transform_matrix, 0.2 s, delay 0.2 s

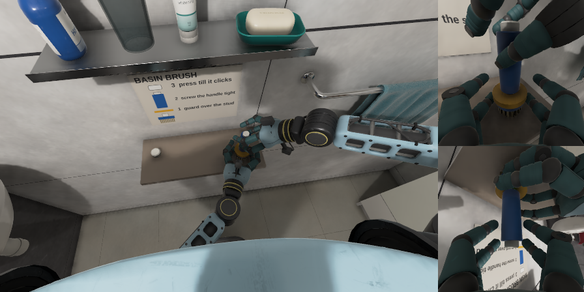R 435 -125 1019, 42 64 -64, -83 55 0, 39, tips 18 -28 131, 19 27 131, -19 27 131, -19 -27 131. L 425 -130 945, 91 -39 -12, -39 -92 0, 70, tips 19 43 131, 19 -43 132, -19 -33 134, -19 29 132. Base. Camera 119 -10 1504, 51 -6 -86, -12 -99 0
right matrix: -0.357 -0.833 0.422 0.435 -0.531 0.553 0.642 -0.125 -0.769 0.005 -0.640 1.019; gripper: 0.039; thumb: 0.018 -0.028 0.131; index: 0.019 0.027 0.131; middle: -0.019 0.027 0.131; ring: -0.019 -0.027 0.131
left matrix: 0.114 -0.395 0.912 0.425 -0.049 -0.919 -0.392 -0.130 0.992 0.000 -0.124 0.945; gripper: 0.070; thumb: 0.019 0.043 0.131; index: 0.019 -0.043 0.132; middle: -0.019 -0.033 0.134; ring: -0.019 0.029 0.132
base: 0.000 0.000 0.000

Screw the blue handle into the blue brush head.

right matrix: -0.322 -0.889 0.327 0.435 -0.622 0.458 0.634 -0.125 -0.714 0.001 -0.701 1.016; gripper: 0.038; middle: -0.019 0.026 0.131; ring: -0.019 -0.026 0.131
left matrix: 0.114 -0.395 0.912 0.425 -0.049 -0.919 -0.392 -0.131 0.992 0.000 -0.124 0.944; middle: -0.019 -0.016 0.131; ring: -0.019 0.016 0.130
